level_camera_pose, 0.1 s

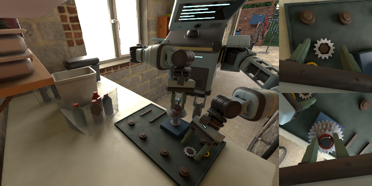R 157 329 487, -7 98 -17, -100 -6 6, 34. L 182 439 346, -56 80 -20, -34 0 94, 68. Base. Camera 480, -2 46 89, 100 5 0
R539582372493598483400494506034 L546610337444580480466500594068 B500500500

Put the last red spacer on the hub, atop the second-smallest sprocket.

R539583372494598479400496507026 L546611337
